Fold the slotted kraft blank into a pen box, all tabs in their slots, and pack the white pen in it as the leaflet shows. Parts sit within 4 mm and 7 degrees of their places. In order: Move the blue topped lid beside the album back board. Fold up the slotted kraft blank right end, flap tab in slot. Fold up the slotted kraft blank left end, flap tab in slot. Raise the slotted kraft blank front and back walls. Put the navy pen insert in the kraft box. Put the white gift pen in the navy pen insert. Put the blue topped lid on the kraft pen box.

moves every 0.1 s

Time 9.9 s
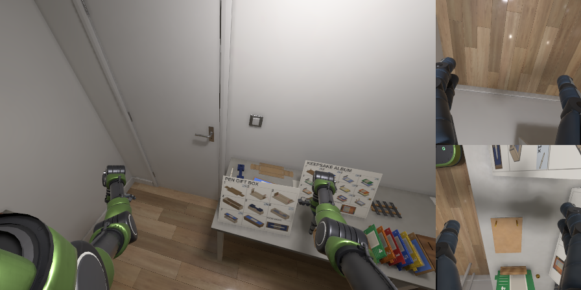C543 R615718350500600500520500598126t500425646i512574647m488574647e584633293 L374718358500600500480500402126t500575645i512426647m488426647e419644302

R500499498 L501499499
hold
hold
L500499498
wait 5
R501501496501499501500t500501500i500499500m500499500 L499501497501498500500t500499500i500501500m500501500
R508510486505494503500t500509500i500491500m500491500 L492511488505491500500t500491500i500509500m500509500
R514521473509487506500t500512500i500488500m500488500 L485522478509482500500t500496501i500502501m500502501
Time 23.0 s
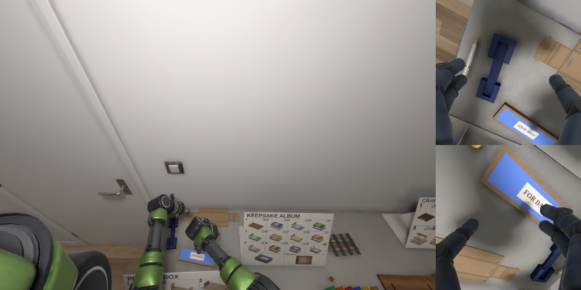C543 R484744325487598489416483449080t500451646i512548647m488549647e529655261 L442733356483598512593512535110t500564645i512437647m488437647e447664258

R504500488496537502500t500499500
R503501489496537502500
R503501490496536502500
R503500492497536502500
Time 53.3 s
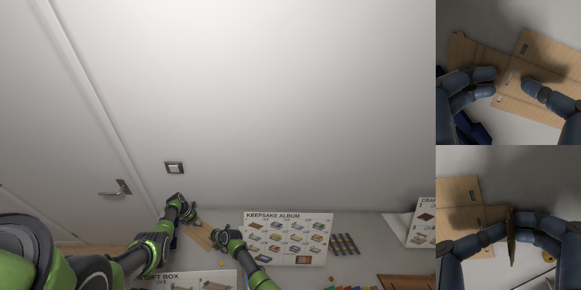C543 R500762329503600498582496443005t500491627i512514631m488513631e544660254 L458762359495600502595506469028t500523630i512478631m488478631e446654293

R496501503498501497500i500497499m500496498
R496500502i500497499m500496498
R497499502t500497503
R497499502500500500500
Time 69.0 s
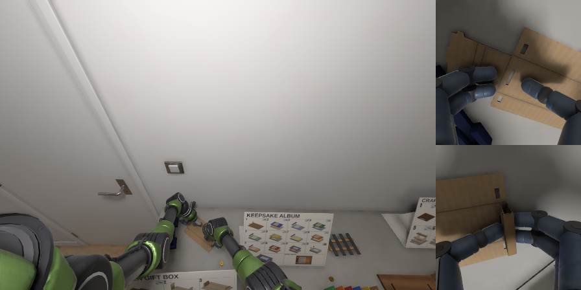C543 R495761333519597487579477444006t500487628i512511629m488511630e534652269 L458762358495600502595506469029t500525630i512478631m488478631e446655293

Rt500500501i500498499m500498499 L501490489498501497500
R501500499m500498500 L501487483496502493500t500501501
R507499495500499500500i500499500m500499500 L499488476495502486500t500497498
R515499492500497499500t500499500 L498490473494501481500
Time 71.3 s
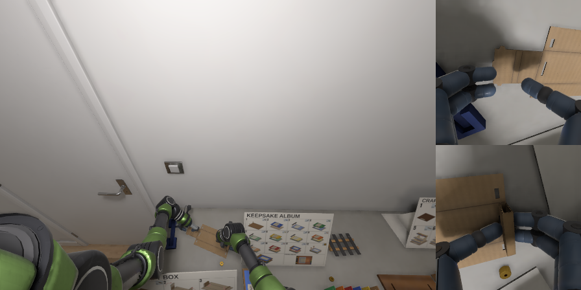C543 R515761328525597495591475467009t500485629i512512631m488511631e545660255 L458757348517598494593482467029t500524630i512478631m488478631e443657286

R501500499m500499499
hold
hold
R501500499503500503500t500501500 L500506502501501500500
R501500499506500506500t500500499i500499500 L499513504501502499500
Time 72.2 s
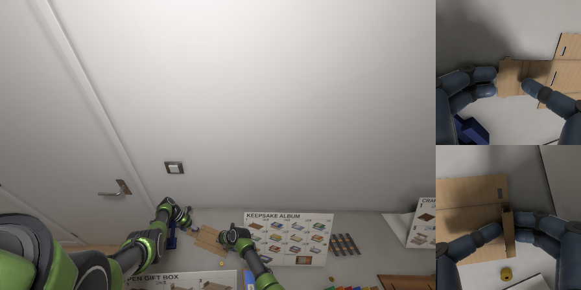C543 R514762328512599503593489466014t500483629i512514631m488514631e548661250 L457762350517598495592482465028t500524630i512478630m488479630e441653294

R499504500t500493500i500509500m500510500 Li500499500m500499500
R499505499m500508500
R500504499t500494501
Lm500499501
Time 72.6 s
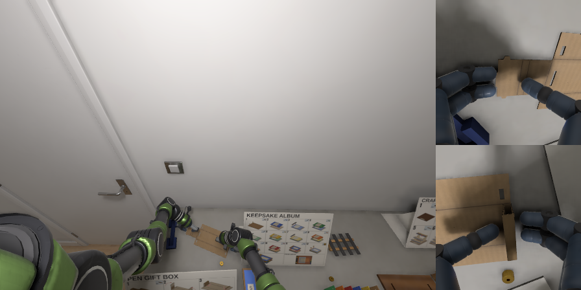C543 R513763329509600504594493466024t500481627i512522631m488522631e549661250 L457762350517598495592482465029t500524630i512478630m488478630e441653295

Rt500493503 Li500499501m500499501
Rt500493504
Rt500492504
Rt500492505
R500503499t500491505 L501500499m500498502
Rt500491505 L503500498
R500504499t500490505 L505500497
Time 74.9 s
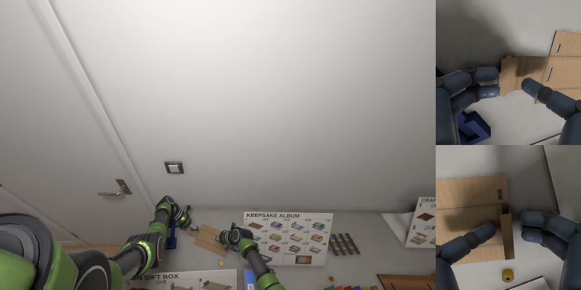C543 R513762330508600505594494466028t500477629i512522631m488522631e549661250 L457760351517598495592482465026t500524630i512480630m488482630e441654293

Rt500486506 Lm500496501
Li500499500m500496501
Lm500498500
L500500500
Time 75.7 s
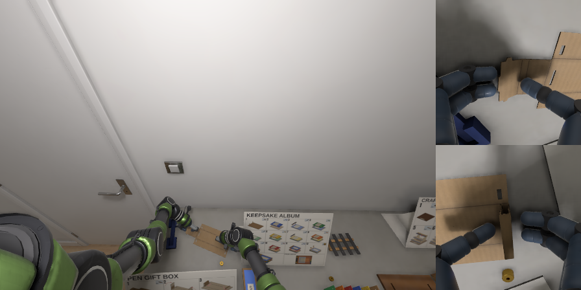C543 R513762330508600505594494466029t500476630i512522631m488522631e549662250 L457762350516599495592483465025t500522630i512480631m488480631e441653296

L504501498502500510500t500494500i500505500m500505500
L504499498505500514500t500494500i500505500m500505500
L505499497505500514500t500494500i500505500m500505500
L505499497505500511500t500494500i500505500m500505500
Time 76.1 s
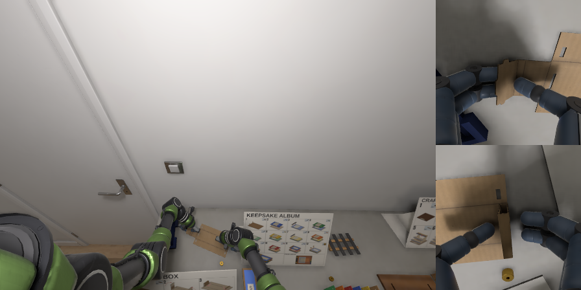C543 R513761330508600505594494466030t500475631i512522631m488522631e549662250 L458762350501600499593499464012t500514630i512485631m488485631e445657287

Rt500489505 L505499498503500507500t500495500i500505500m500505500
Rt500490504 L505500498502500505500t500495500i500505500m500505500
L505500498502500505500t500495500i500505500m500505500
L505500498503500506500t500497500i500501500m500501500
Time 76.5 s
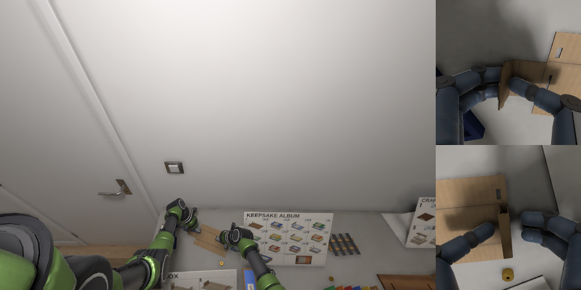C543 R513762330508600505594494466030t500475630i512522631m488522631e549662250 L460762350494600502593507465001t500508630i512490631m488490631e447659282

Rt500491504 L504500498504500509500t500499499i500501499m500501499
L503498498504500511500t500498498i500503498m500502498
L504491498503500508500t500497497i500504497m500504497
Rt500491504 L505484497
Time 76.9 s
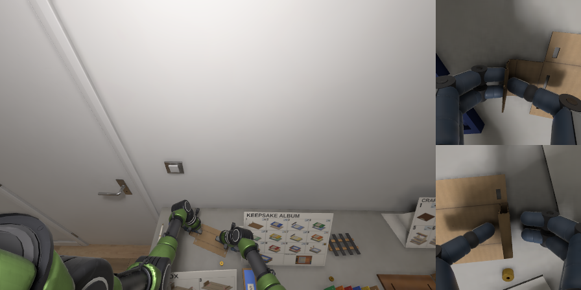C543 R513762330508600505594494466030t500475630i512522631m488522631e549662250 L461760349483598506592518465000t500506628i512491630m488490630e449660277

Rt500492504 L509479496501500502500t500497498i500504498m500504498
Rt500492503 L513480494m500504499
L511486495
Rt500492503 L506493497m500503499
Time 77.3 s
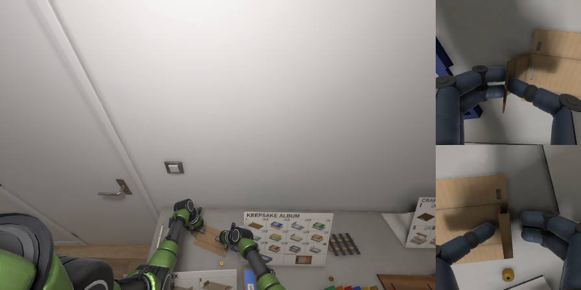C543 R513762330508600505594494466030t500475630i512522631m488522631e549662250 L464754348482598507592519465000t500506628i512491630m488491630e449662272

Rt500493503
hold
hold
hold
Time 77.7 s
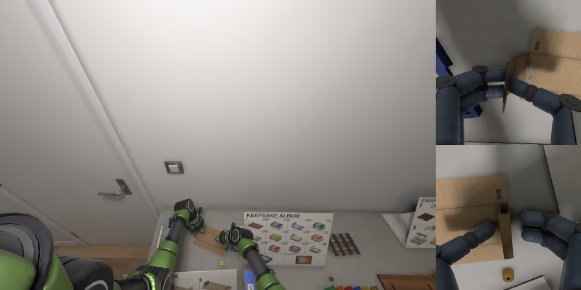C543 R513762330508600505594494466029t500476630i512522631m488522631e549662250 L464754348482598506592519465000t500506628i512491630m488491630e449662271

Rt500494503
hold
L499499500
hold
Rt500495503
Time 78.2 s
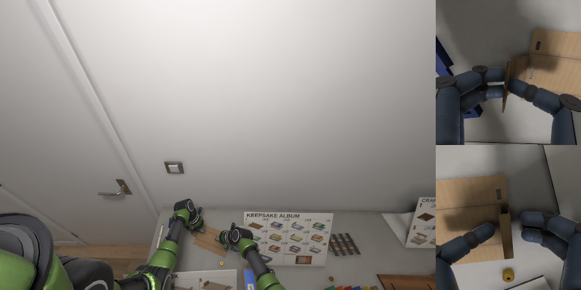C543 R513762330508600505594494466029t500476630i512522631m488522631e549662250 L464754348482598506592519465000t500506628i512491630m488491630e449662271

L500500500
hold
hold
L498503500497500493500t500498499i500502499m500502499
Rt500495503 L495506501495500486500t500501500i500501500m500501500
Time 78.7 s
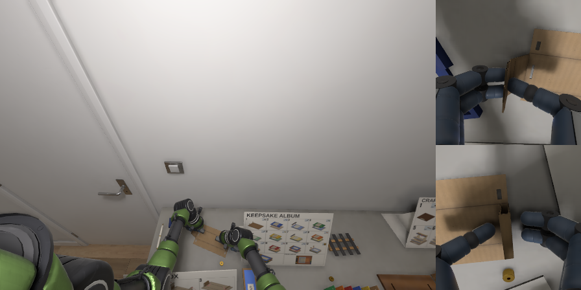C543 R513762330508600505594494466029t500476630i512522631m488522631e549661250 L464754348484599506592517465000t500506628i512491630m488491630e449662272

L493508502493500481500t500502500i500498500m500498500
L492510502492499480500t500503500i500497500m500497500
Rt500496503 L493513502492499479500
L495514502493499480500
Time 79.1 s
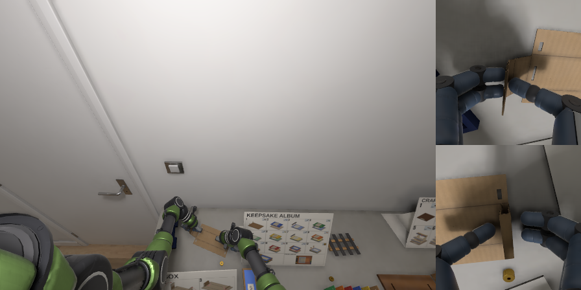C543 R513762330508600505594494466029t500476630i512522631m488522631e549661250 L462758348507600497593492465003t500509628i512489630m488489630e446659283

L499510500495500486500
R501504497 L503505498498500494500t500502500i500501500
L506502496502500505500
L507501496505500514500
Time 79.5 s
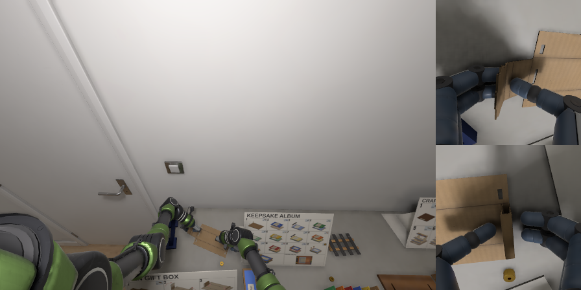C543 R513762329508600505594494466028t500477630i512522631m488522631e549661250 L463761348518598493592481466006t500511628i512488630m488487630e444655290

L506501496506500518500t500502501
L505503496506500517500
L505505497505500513500i500503499m500503500
L505505497504500509500i500504498m500503499
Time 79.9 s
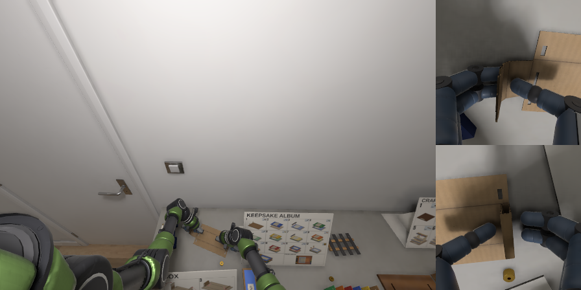C543 R513762330508600505594494466028t500477630i512522631m488522631e549661250 L463761348499600500594501465008t500511627i512486631m488486631e447659282

L505504496t500502502i500505498m500504499
L506502496501500503500m500504498
hold
Li500504498
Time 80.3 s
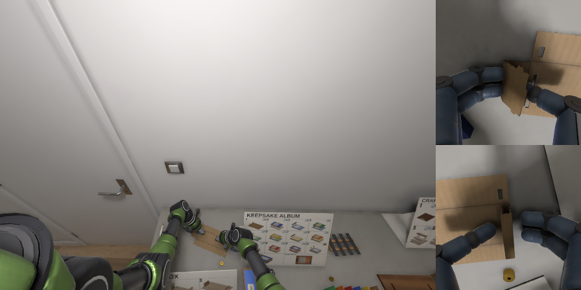C543 R513762330508600505594494466028t500477630i512522631m488522631e549661250 L464762348494600502594506465006t500511627i512487631m488487631e449660280

Rt500494503
Lt500503503i500505498m500504498
Li500505497
Li500506497m500504497
L501501498499500497500t500514503i500496498m500495498
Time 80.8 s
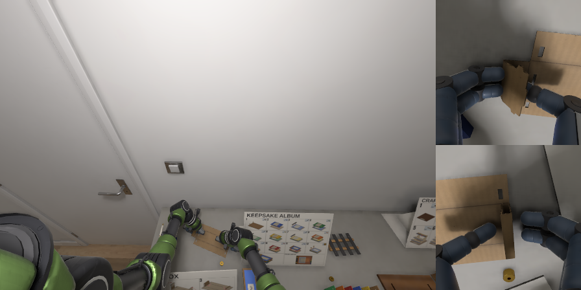C543 R513762330508600505594494466028t500477630i512522631m488522631e549661250 L465762348494600502594506465006t500511628i512487631m488487631e449660279

Rt500494502 L499502500496501491500t500523503i500488498m500487498
L499502500495501487500t500526502i500485498m500484498
Rt500494502 L501500500494500485500t500522501i500485498m500487500
L505497497495500487500i500493501m500494501
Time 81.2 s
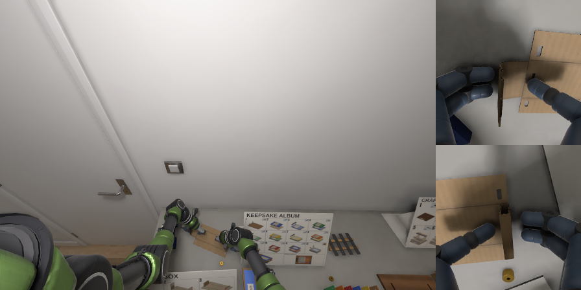C543 R513762330508600505594494466029t500476629i512522631m488522631e549661250 L464763348507600497593492465044t500534630i512474629m488473629e446658286

L508492496496500491500t500500499i500498502m500499502
Rt500495503 L510489495498500493500t500492500
L511488494498500494500t500492500
L512488494498500494500t500494500
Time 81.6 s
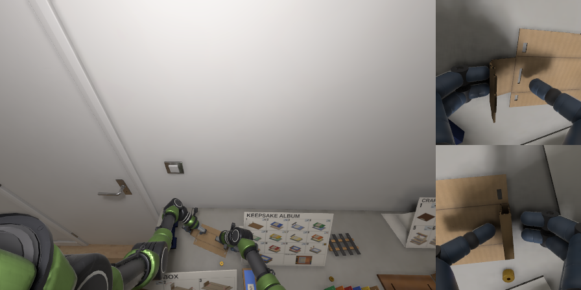C543 R513762329508600505594494466029t500476629i512522631m488522631e549662250 L468760346518598493592481465043t500532630i512471631m488471631e446657286

L514488495497500493500
L515489494497500493500i500501500
Rt500495504 L515491494497500492500
L514494494497500492500m500501500
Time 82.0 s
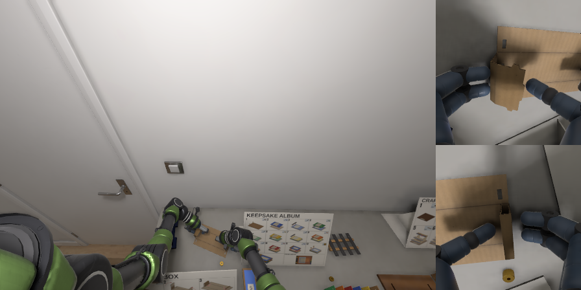C543 R513762329508600505594494466028t500476629i512522631m488522631e549662250 L473756345526596490590473466041t500529629i512471631m488471631e446658285

L512495495497500493500i500501500
L509497496498500495500
Rt500495503 Li500501500m500501499
hold
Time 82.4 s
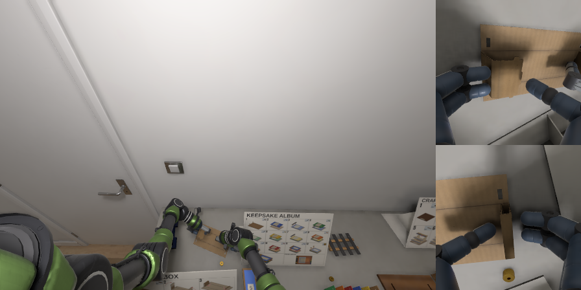C543 R513762329508600505594494466028t500477630i512522631m488522631e549662250 L476755343532594488588466467041t500529629i512472631m488472631e446657286

L501499499
Li500501500m500501500
Lm500500501
hold
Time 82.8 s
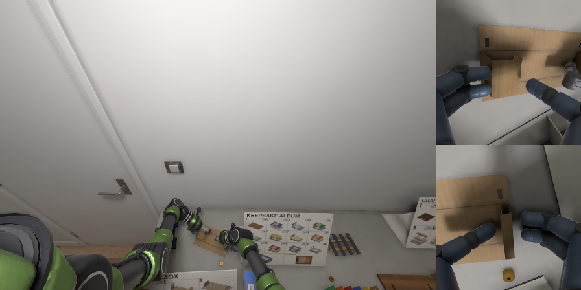C543 R513762329508600505594494466028t500477630i512522631m488522631e549662250 L476755343532594488588466467040t500529629i512472631m488472630e446657286

Li500501500
hold
L501500498
hold
hold
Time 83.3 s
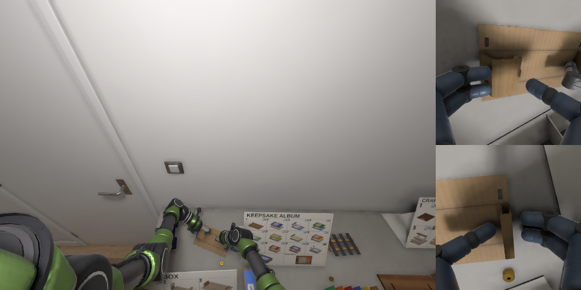C543 R513762329508600505594494466028t500477630i512522631m488522631e549662250 L477755343532594488588466467040t500529629i512472631m488472631e446658286

hold
hold
L499500500500500499500t500492500m500508500
L498500500499500498500t500497500m500501500
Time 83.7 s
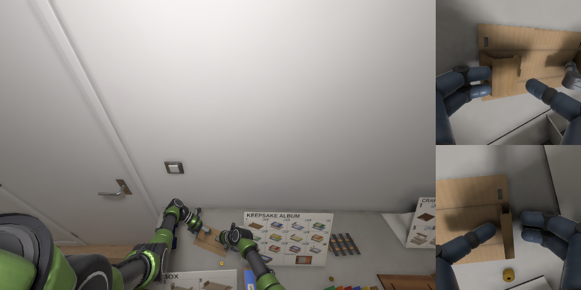C543 R513762329508600505594494466028t500477630i512522631m488522631e549662250 L477755343532594488588465467038t500528630i512473631m488473631e446657286

L498500500499500497500t500498499i500502499m500502499
L497500500i500503499
L496501500499500498500t500497499i500505499m500504499
L494501502500500499500t500497499
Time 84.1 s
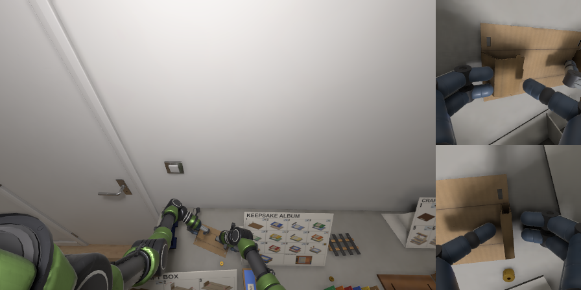C543 R513762329508600505594494466028t500477630i512522631m488522631e549662250 L475755343535593487587462467033t500525629i512475630m488475630e445656289

Rt500494503 L492503503501500502500
L491504503502500505500t500498500i500502500m500502500
L491506503503500510500t500498500i500502500m500502500
L493506502505500514500t500497500i500503500m500502500
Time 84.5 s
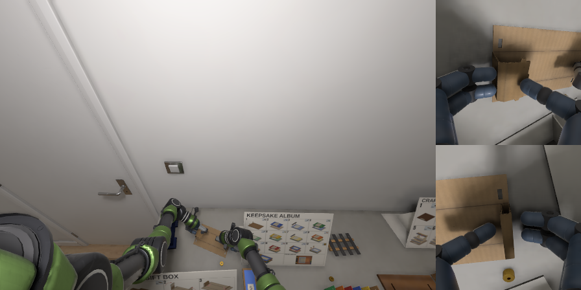C543 R513762329508600505594494466028t500477630i512522631m488522631e549662250 L472756344531594488588467466026t500522628i512478630m488479630e445656289

L495505501506500515500t500497499m500503499
L497503500506500514500t500498500i500502500
L499502500505500513500i500502500m500502500
L499502500505500512500t500499500
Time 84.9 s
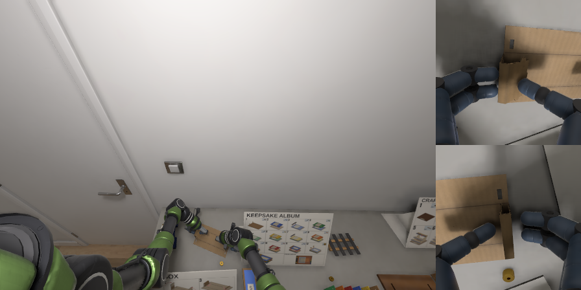C543 R513762330508600505594494466029t500476630i512522631m488522631e549662250 L470758345514599494592485465021t500520628i512481630m488481629e447659282

L498502501t500498500i500502500m500502500
L496503501502500504500
L495503501
Rt500495502 L495503501t500498500i500502500m500502500
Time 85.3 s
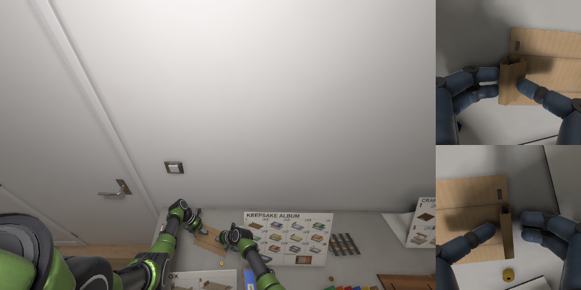C543 R513762330508600505594494466029t500476630i512522631m488522631e549661250 L469759346507600497593492465018t500518628i512483630m488483630e448660280

L496502501
L496502501
Lt500498500i500502500m500502500
Rt500495503 Lt500497499
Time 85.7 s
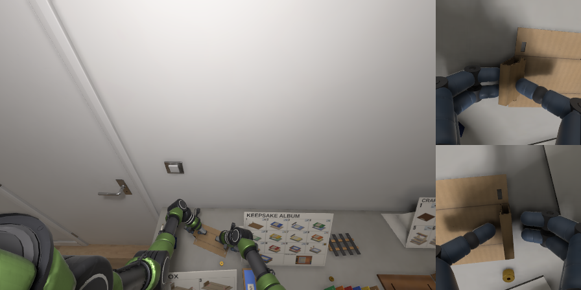C543 R513762329508600505594494466029t500476629i512522631m488522631e549661250 L468760346507600497593492465016t500517628i512484630m488484630e447659281

Lt500497499i500503500m500503500
hold
Lt500499500
Li500501500m500501500
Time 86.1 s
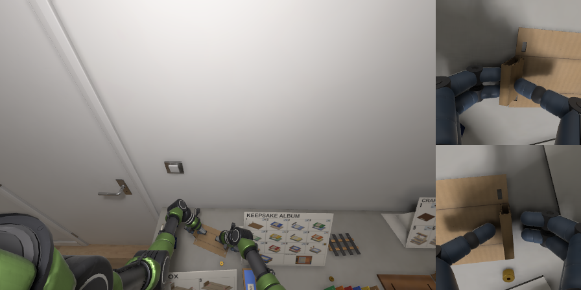C543 R513762329508600505594494466029t500476629i512522631m488522631e549662250 L468760346507600497593493465012t500515628i512486630m488486630e447659281

Lt500500501
hold
L501500499501500503500
L503500499503500507500t500500499i500499500m500499500
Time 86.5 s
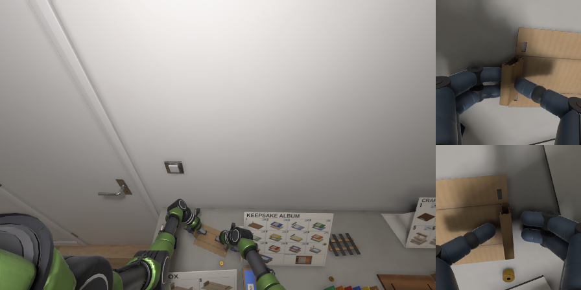C543 R513762329508600505594494466029t500476629i512522631m488522631e549661250 L468760346506600497593493465012t500516629i512486630m488486630e448659281

Rt500496504 L505500498505501512500t500502499i500498500m500498500
L506500498506501515500t500503500i500497500m500497500
L506501497507500517500
Rt500495503 L506501498507500517500
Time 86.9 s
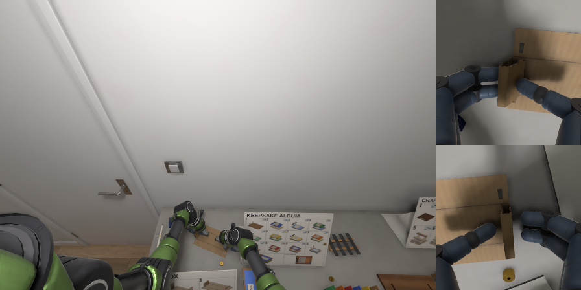C543 R513762330508600505594494466028t500477630i512522631m488522631e549661250 L469760346490599504593511464017t500518628i512484630m488484630e450661275

L504501498505500513500t500501500
L502500499503500507500
hold
hold
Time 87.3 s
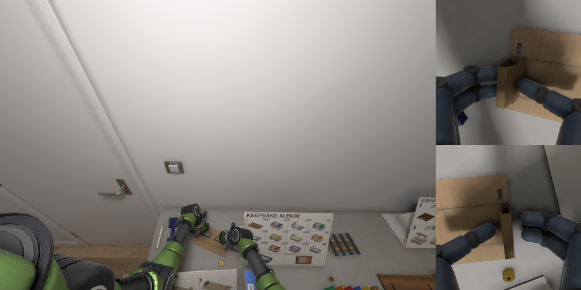C543 R513762330508600505594494466028t500477630i512522631m488522631e549661250 L470761346478597508591523465019t500519628i512483630m488483630e451661273

hold
Rt500495502 Lt500502501i500504500m500504500
L500500499500499500500
Li500504500m500504500
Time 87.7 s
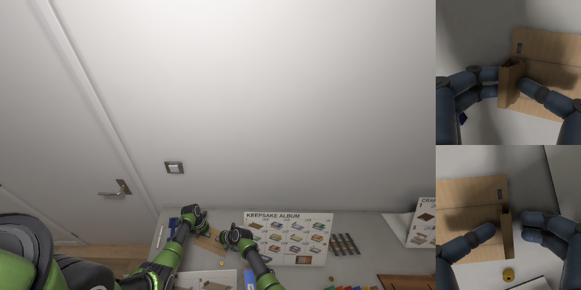C543 R513762330508600505594494466028t500477629i512522631m488522631e549661250 L470761346478597508591523465018t500520629i512486630m488486630e451662273

Lt500498500i500499500m500499500
Lt500495498i500500499m500501499
Lt500493496i500502498m500502498
Lt500494497i500504498m500504498
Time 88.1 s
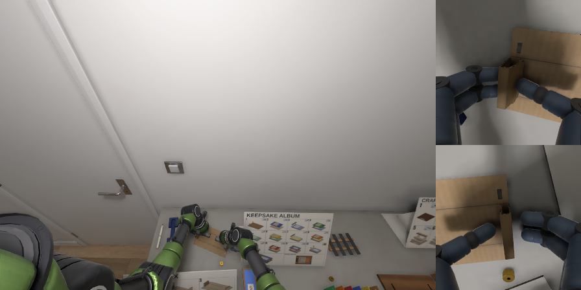C543 R513762329508600505594494466028t500476629i512522631m488522631e549661250 L470761345478597508591523466014t500516627i512486630m488486630e451662272

Li500505498m500505498
hold
Lt500497500
L500500499i500504499m500504499
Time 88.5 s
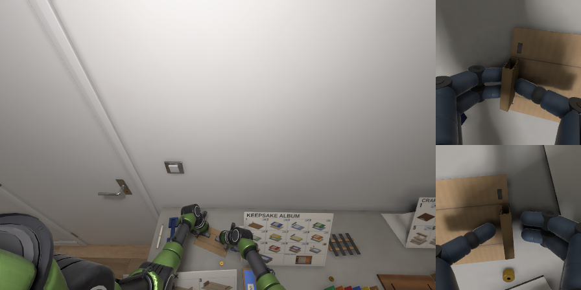C543 R513762329508600505594494466028t500477629i512522631m488522631e549662250 L470761346478597508591523466009t500515627i512488629m488488629e451662273

Lt500497500
Lt500497499i500504499m500504499
Lt500496499
Lm500504499
hold
Li500504499
Lt500496498
R500502498497500498500t500507501i500491500m500491500 L500499499500500499500t500498499i500502499m500502499
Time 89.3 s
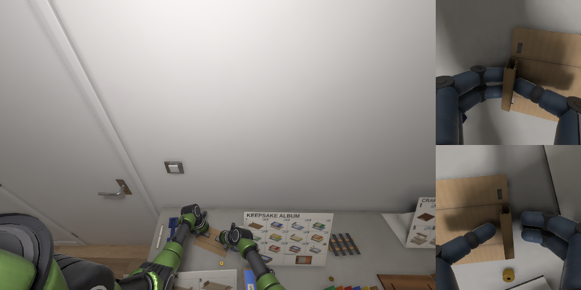C543 R513762330508600505594494466028t500477629i512522631m488522631e549661250 L470761346478597508591523466006t500513628i512490629m488490630e451662273

R499500499493501497500t500501500i500499500m500499500 L500499499499500498500t500500499i500500499m500501500
R499499500491502495500t500504499i500497499m500497499 L501499499499500497500t500502500i500498500m500498500
R499498500492501493500t500506497i500496498m500496498 L501498500499500497500t500503500i500497500m500497500
R500497500495501494500t500507497 L501495499t500504500i500496500m500496500
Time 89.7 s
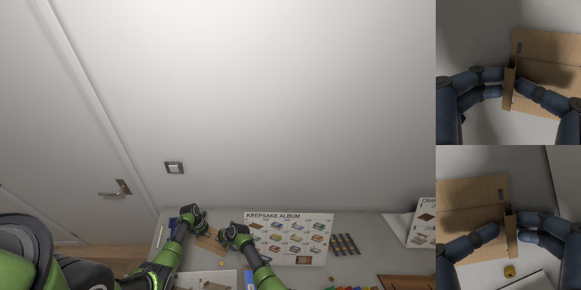C543 R513761329514599495593485465017t500483628i512517630m488517630e547660254 L470761345482598506592519465011t500516628i512487629m488488630e451661272

R500496499498500496500t500505498 L500489499t500508500i500491500m500490500
R501498498499500497500t500503499i500497499m500497499 L499483498t500516502i500483501m500482501
R501499498499500497500t500501503i500497501m500497501 L498477500501498502500t500522513i500476511m500476511
R500500500498503497500t500498502i500501501m500501501 L496475504502493502500t500520516i500479515m500479515
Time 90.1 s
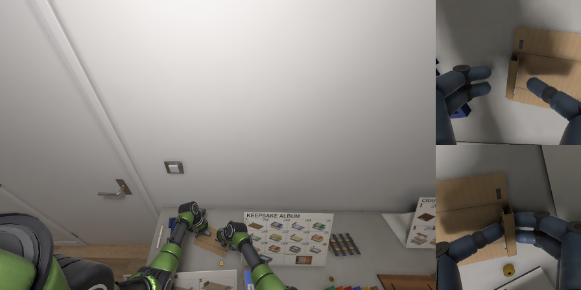C543 R513761329518598493592481465009t500486628i512513629m488513630e546660256 L470755345481598507592520467051t500535636i512468636m488467637e450662270

R497499504499507498500t500500501i500500501m500500501 L492477508501484501500t500513512
R495498507500511499500t500504498i500497499m500497499 L492482513501474499500i500493506m500494506
R494499508500514499500t500505498i500496499m500496499 L496487516500466496500m500498502
R493499508500515500500 L505492517500461495500
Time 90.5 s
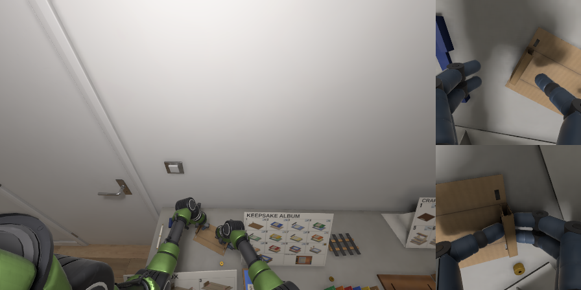C543 R512761331518598490586479454007t500488628i512512630m488512630e544659259 L468749350482598501598518497070t500544644i512457645m488457645e450662268

R493499508500515500500i500497499m500496499 L515496518500459494500
R493499508500514500500t500503499 L525501518501459493500
R492499508500514500500 L532504518503459491500
R491499509501514500500i500497499 L535506514503461490500
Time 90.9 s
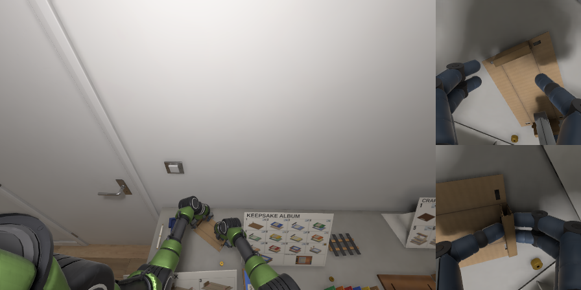C543 R509761334516598487577479439007t500488628i512512630m488512630e542657263 L476749356492600495589510545070t500544644i512457645m488457645e451662271

R491500509501515500500 L535508510503465489500
R493499508501512500500 L528507506503473491500
R496499504500507500500 L517505502502484494500
R498499501500503500500
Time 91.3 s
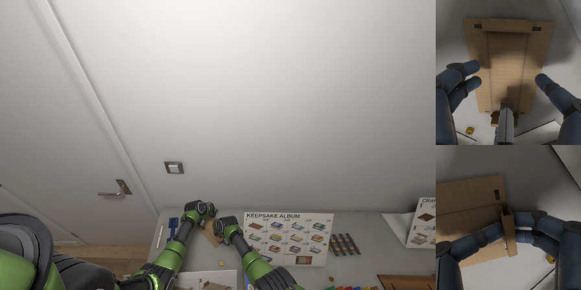C543 R506761337515598485568479430007t500488628i512511630m488512630e540655266 L485752359502600497572501569070t500544644i512457645m488457645e452662271

hold
hold
Ri500498499
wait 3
Rt500503499
hold
hold
Lt500502501i500499501m500498501
Lt500509502i500491502m500491502
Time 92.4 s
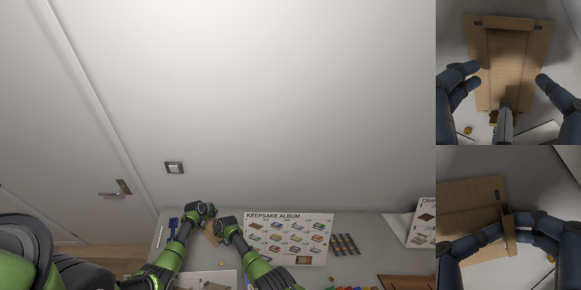C543 R506761337515598485568479430007t500488628i512511630m488512630e539655267 L485752359503600497572500570073t500545645i512456646m488456646e452662271

Lt500518503i500480503m500480503
Lt500523501i500478501m500478501
Lt500520500i500479499m500479499
Lt500514498m500487498
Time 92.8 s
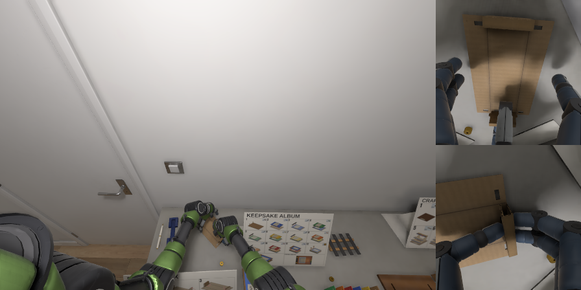C543 R506761337515598485568479430007t500488628i512511630m488512630e539655267 L485752359503600497572500570124t500571647i512430647m488430648e452662271

hold
hold
Lt500501500
R500494499 L500501499
R499487499499500499500 L499505499
